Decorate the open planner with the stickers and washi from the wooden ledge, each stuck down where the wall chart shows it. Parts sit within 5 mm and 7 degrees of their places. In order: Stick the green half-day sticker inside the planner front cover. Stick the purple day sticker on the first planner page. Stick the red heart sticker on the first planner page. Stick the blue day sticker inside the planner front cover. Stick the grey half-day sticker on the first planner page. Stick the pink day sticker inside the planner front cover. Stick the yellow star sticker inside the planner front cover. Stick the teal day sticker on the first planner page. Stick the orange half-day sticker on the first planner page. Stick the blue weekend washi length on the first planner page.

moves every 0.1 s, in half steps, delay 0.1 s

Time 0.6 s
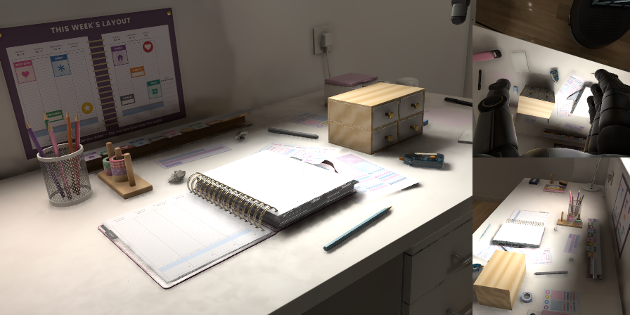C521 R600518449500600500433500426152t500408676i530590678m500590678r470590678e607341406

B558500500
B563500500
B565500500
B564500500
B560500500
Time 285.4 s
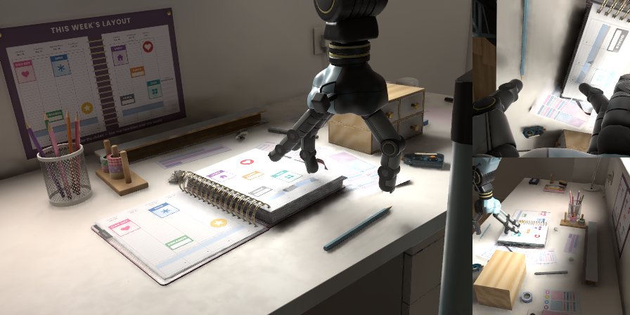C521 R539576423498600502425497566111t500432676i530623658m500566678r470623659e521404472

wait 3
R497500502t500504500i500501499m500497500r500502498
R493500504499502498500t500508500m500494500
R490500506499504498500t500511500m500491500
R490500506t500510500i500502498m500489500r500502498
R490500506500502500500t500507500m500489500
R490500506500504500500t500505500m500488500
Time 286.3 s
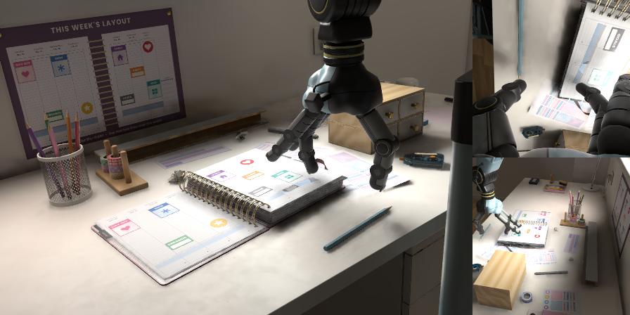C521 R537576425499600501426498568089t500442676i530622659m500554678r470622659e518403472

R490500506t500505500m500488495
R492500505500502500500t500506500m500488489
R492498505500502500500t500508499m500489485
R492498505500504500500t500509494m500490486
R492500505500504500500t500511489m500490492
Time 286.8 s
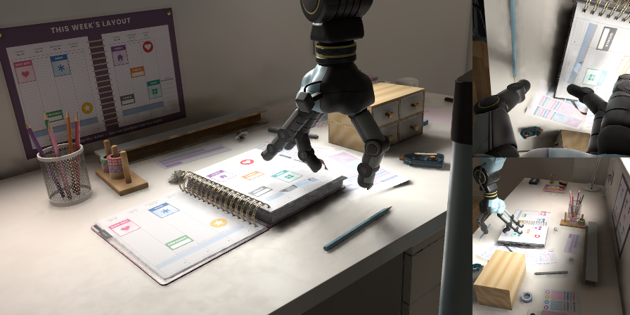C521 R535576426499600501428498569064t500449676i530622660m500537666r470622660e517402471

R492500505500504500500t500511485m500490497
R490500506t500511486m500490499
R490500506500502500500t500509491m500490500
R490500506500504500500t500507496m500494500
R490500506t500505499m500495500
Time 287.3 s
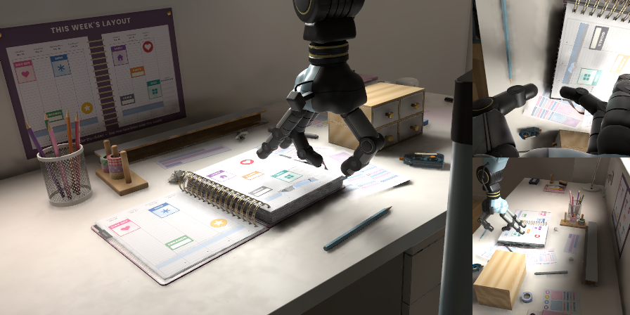C521 R532576428499600501430499572031t500467657i530622660m500522661r470622660e516401471

R492500505500502500500t500505500
R492500505500502500500t500505501
R491500508500504500500t500506501
R491500508500504500500t500506501
R492498505t500505500
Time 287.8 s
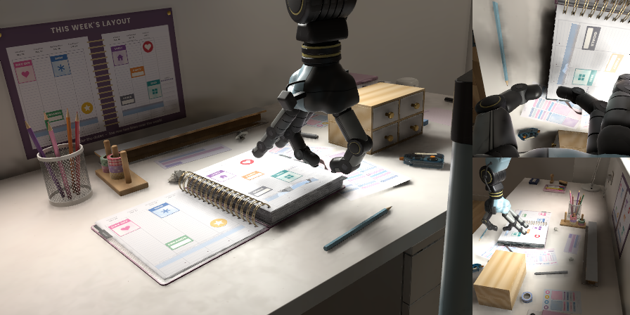C521 R530576430499600501432499574022t500473658i530622660m500519660r470622660e515400471

R490498504500502500500t500505500
R489500505500504500500t500502499i500502498m500495498r500502498
R489502505500506500500i500503497m500499500r500503497
R489504505500506500500m500498499
R488502503500504500500t500501500i500504496m500502501r500505496
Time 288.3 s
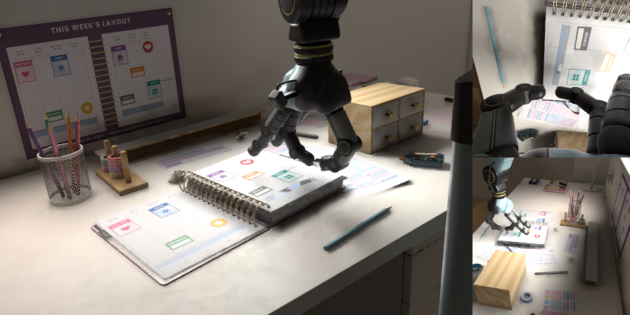C521 R527576431499600501436499576015t500478657i530621660m500517660r470621660e513400470

R488502503500504500500i500505496
R489504505500504500500r500503497
R493510504i500503497m500501500
R498514501
R500516500
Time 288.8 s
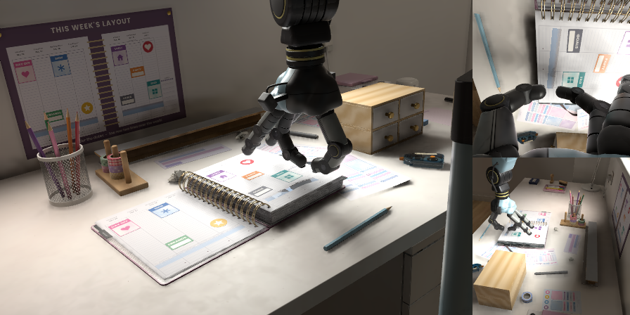C521 R525578432500600501437499578016t500479658i530625657m500518660r470625657e511401470

R500516500
R500514500
R499510498
R500506500
R500506500
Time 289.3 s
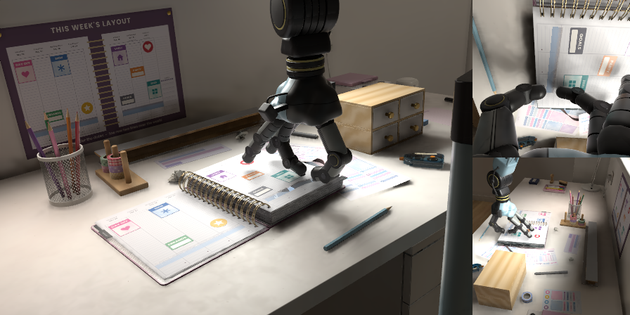C521 R525581432499600501437499578016t500479658i530625657m500519660r470625657e511404471

hold
hold
hold
R508502505
R514504507
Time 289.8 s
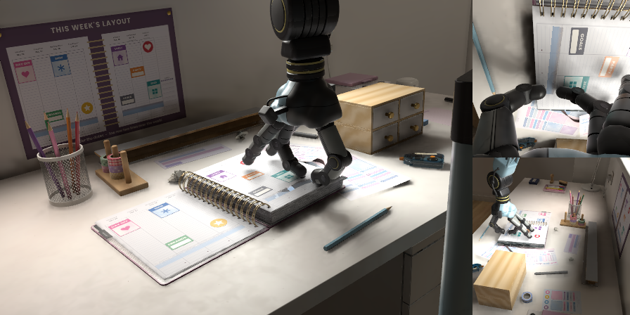C521 R526582432500600501437499578016t500479658i530625657m500519660r470625657e512405471

R510504505
R503504501
hold
R500502500
R499502503
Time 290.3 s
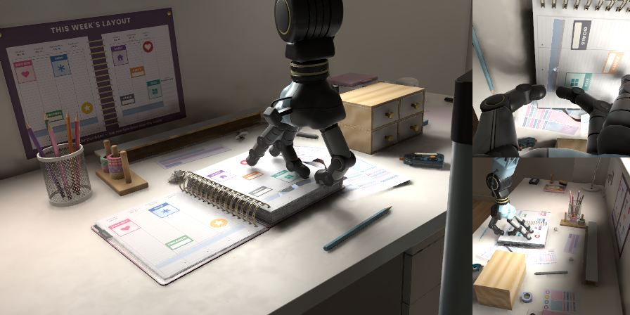C521 R527583433499600501437499578016t500479657i530625657m500519660r470625657e513406471

hold
R497500502
R495500503
Rt500501501
R498500504
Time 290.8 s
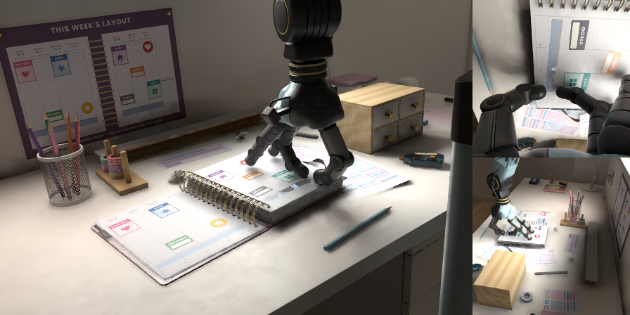C521 R526583433500600501437499578016t500479657i530625657m500518660r470625657e513405471

R498502504
R496502505
hold
hold
hold
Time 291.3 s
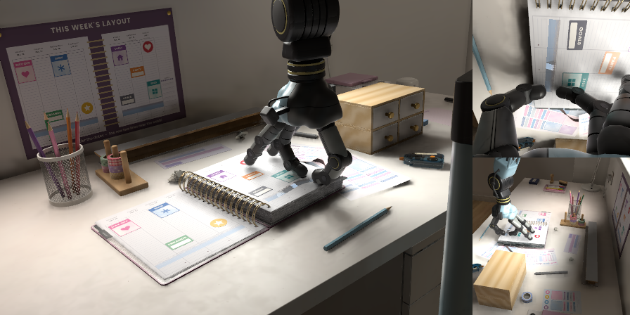C521 R526583434500600501437499578016t500479658i530625657m500518660r470625657e512405471

R502500499499506498500
R501498494497510499500
R497498492497508499500
R496500493
R493502497
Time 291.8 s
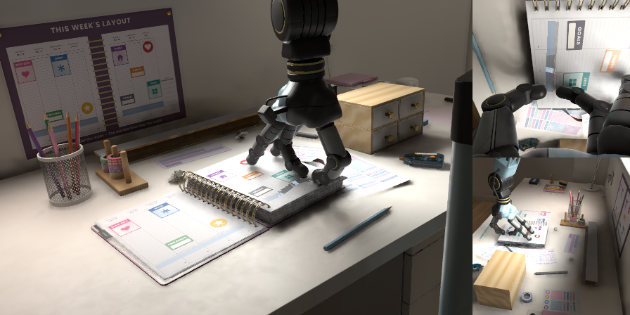C521 R525583433500600499441501581015t500480658i530625657m500518660r470625657e512405471

hold
R498500501t500499499
R498500504
R496502505
R496500505
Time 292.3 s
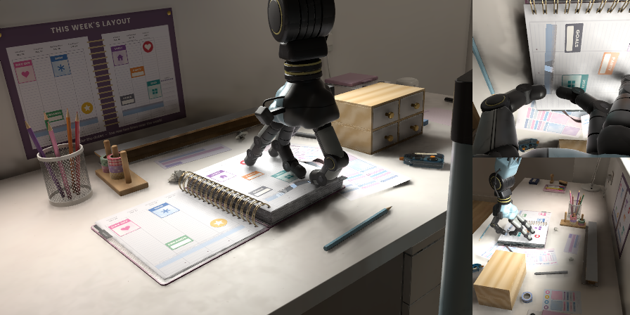C521 R525583433501600499441501581016t500479658i530625657m500518660r470625657e512405471

R496500505
R496500505t500501500
hold
Rt500502500
hold
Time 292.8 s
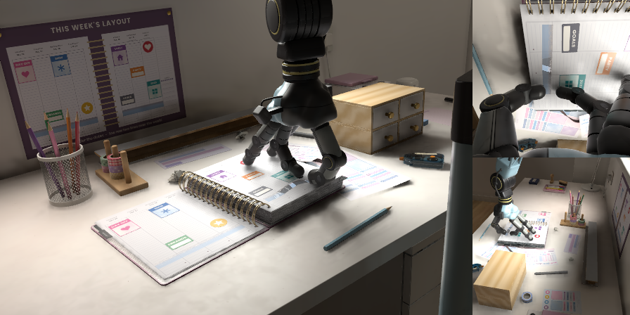C521 R524583434500600499441501581017t500478658i530625657m500518660r470625657e511405471

hold
R498500501t500502499
hold
R498500501t500502499
R499500503
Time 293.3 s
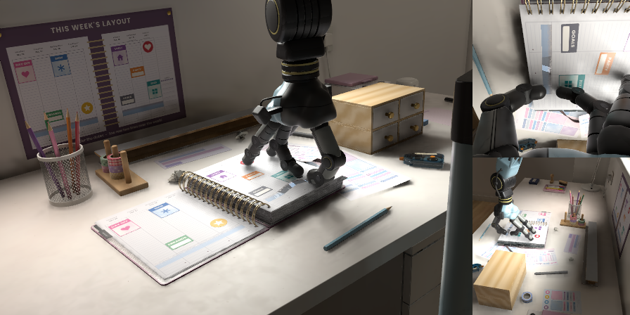C521 R524583434500600499441501581016t500479658i530625657m500518660r470625657e511404471

R498500504
hold
hold
hold
hold
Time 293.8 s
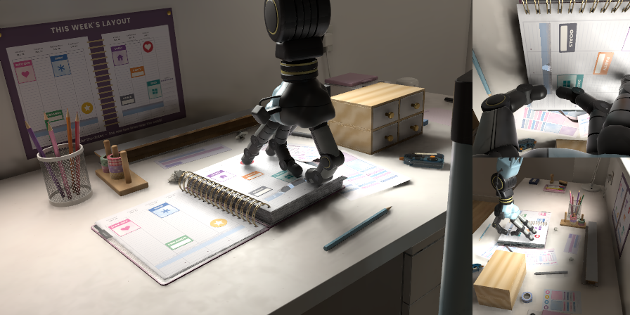C521 R523583435500600499441501581014t500480657i530625657m500518660r470625657e511404471

hold
Rt500500501
hold
Rt500499501
hold
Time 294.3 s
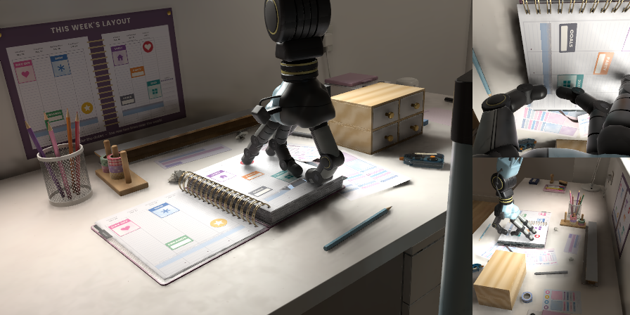C521 R523583435500600499441501581014t500481658i530625657m500518660r470625657e511404471

hold
R501500497t500498500
hold
R502500496
R502498496
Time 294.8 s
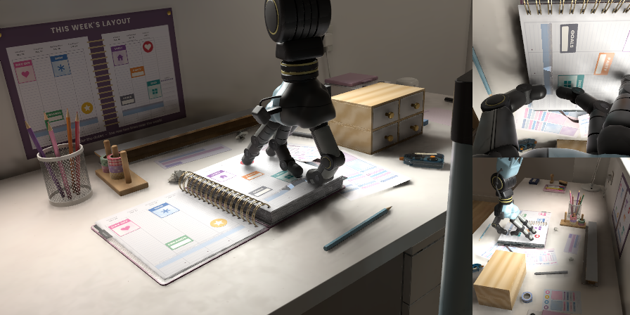C521 R524583434500600499441501581016t500479658i530625657m500518660r470625657e511404471

hold
Rt500501500
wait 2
R500494500
R499490498
R488490496504500502500
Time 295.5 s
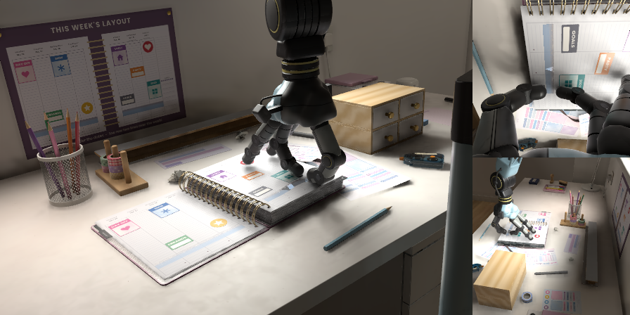C521 R524582434500600499441501581015t500480658i530625657m500518660r470625657e511403470

R474496493505500504500
R465498494506500506500
R466500495508500505500
R481504496
R493510497
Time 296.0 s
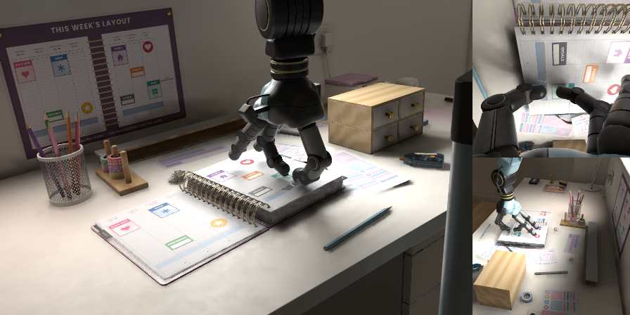C521 R517581432497600504441495581015t500480658i530625657m500518660r470625657e507404470

R500510500
R500510500
hold
hold
Rt500499501
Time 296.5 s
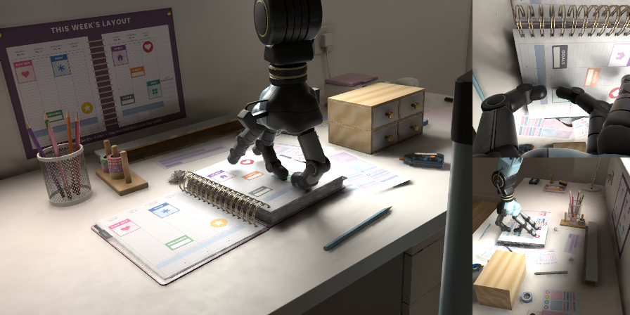C521 R517583432497600504441495581015t500480657i530625657m500518660r470625657e507406470

R499500503
R502496503t500498501
R506492506
R514494510
R520498516t500500501
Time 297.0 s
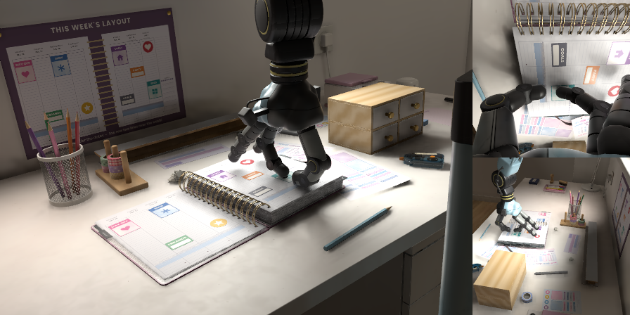C521 R519582434497600505442494581016t500479658i530625657m500518660r470625657e508405470

R515506512t500501500
R505510504
hold
hold
Rt500499501
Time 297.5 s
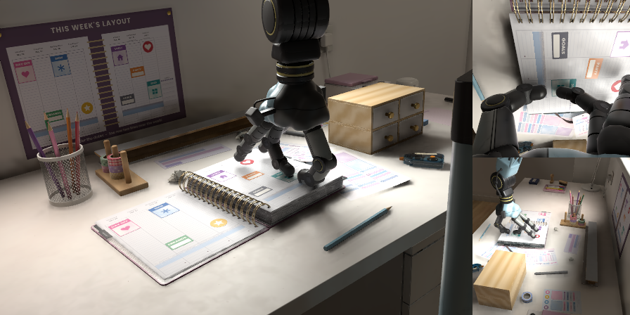C521 R520583435497600504441495581015t500480657i530625657m500518660r470625657e511405471

R500500500
R501496502
R506492506
R514492510
R519498514
R515506512
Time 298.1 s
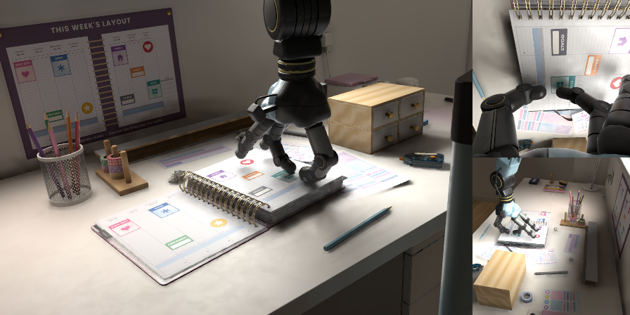C521 R522582437497600505442494581016t500479658i530625657m500518660r470625657e513404471

R505510504
R500508500
hold
hold
R498502501
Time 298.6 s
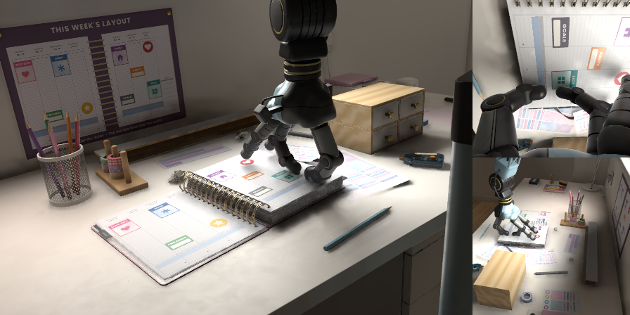C521 R523583438497600504442495581015t500480657i530625657m500518660r470625657e514405471

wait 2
R497504502504500502500
R497504502505500504500
hold
Rt500499502
R496498500
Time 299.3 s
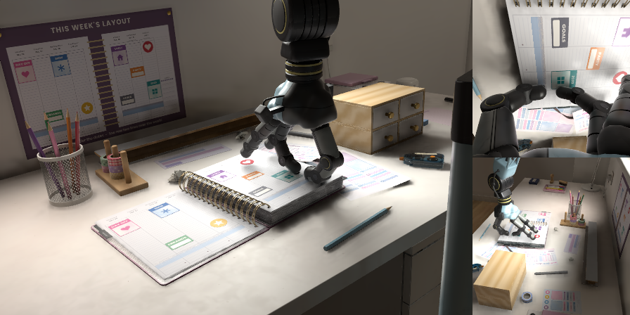C521 R523583438496600506442493581015t500479657i530625657m500518660r470625657e516405471

R492494498
R486494490
R480498484e487502499
R484506486t500501499e490512499
R494510494
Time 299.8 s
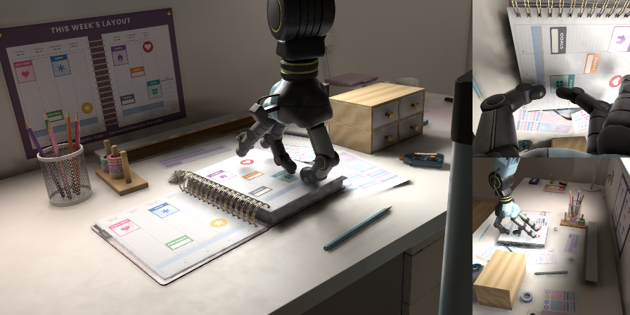C521 R520582435496600506442492581016t500479658i530625657m500518660r470625657e513405471

R500508500
hold
R497498502
R494494499
R486494490t500499501
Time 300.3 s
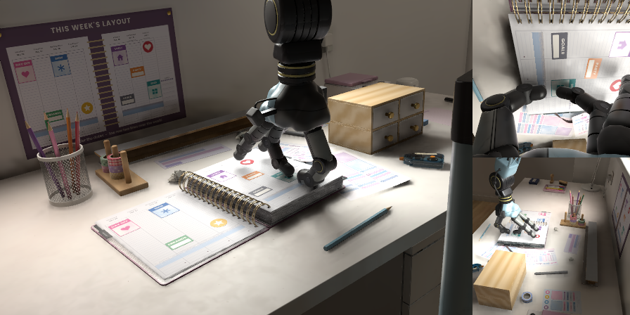C521 R519582435495600506442492581015t500479658i530625657m500518660r470625657e512405471

R480498484500504500500
R485504488
R494510494
R500508500
Rt500500501
